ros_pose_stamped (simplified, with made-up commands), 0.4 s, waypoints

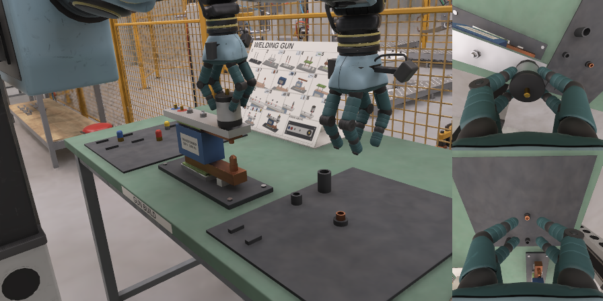R 380 -385 165, 0 0 -100, -100 1 0, 27, tips 19 -22 131, 19 22 131, -19 22 131, -19 -22 131. L 332 -108 198, 0 1 -100, 33 -94 -1, 29, tips 19 22 130, 19 -23 131, -19 -24 131, -19 23 131. Base. Camera -129 -778 381, 52 79 -33, 81 -58 -9
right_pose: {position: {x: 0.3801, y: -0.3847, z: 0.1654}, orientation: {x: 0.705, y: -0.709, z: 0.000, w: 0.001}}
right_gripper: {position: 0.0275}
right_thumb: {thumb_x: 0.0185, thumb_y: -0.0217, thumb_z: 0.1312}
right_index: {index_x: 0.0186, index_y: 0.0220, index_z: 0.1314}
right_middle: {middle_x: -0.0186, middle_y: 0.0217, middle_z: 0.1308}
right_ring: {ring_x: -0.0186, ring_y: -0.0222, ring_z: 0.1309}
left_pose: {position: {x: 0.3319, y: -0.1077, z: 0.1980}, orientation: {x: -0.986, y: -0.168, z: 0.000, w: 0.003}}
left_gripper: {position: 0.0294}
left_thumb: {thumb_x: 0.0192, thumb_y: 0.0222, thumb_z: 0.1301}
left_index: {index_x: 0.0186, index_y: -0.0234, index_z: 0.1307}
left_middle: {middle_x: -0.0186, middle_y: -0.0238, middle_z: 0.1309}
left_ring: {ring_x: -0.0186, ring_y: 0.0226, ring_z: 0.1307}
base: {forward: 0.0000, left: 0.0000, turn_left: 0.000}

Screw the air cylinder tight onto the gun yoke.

right_pose: {position: {x: 0.3802, y: -0.3850, z: 0.1652}, orientation: {x: 0.705, y: -0.709, z: 0.000, w: 0.002}}
right_gripper: {position: 0.0274}
right_index: {index_x: 0.0186, index_y: 0.0221, index_z: 0.1313}
right_middle: {middle_x: -0.0186, middle_y: 0.0218, middle_z: 0.1308}
right_ring: {ring_x: -0.0186, ring_y: -0.0223, ring_z: 0.1308}
left_pose: {position: {x: 0.3318, y: -0.1090, z: 0.1984}, orientation: {x: -0.927, y: 0.376, z: 0.000, w: 0.000}}
left_gripper: {position: 0.0148}
left_thumb: {thumb_x: 0.0184, thumb_y: 0.0045, thumb_z: 0.1233}
left_index: {index_x: 0.0186, index_y: 0.0029, index_z: 0.1192}
left_middle: {middle_x: -0.0186, middle_y: 0.0033, middle_z: 0.1193}
left_ring: {ring_x: -0.0186, ring_y: -0.0049, ring_z: 0.1183}
base: {forward: 0.0001, left: -0.0001, turn_left: 0.000}
